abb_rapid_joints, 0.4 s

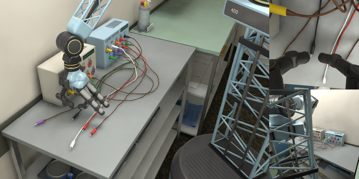R joints 42 79 37 76 -47 40 -130, 795 -226 47, 4 13 -99, -73 68 6, 17, tips 0 -21 158, 30 125 157, 0 19 160, -30 125 157. Torso joints 756. Base. Camera 1052 678 790, -42 -70 -57, -87 49 4
MoveAbsJ [42.0,79.3,37.0,75.9,-47.3,40.5,-130.1], vmax, fine, tool0;
g_MoveTo 16.6;
Set_thumb [0.0,-21.2,158.1];
Set_index [30.3,124.6,157.0];
Set_middle [0.0,18.7,160.2];
Set_ring [-30.3,125.1,156.6];
Set_torso [756.0];
Set_base [0.0,0.0,0.0];

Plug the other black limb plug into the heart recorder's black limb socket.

MoveAbsJ [40.9,82.5,35.2,73.6,-47.3,38.1,-127.9], vmax, fine, tool0;
Set_thumb [0.0,-21.1,158.2];
Set_middle [0.0,19.2,160.5];
Set_ring [-30.3,125.3,156.2];
Set_base [0.1,0.0,0.0];
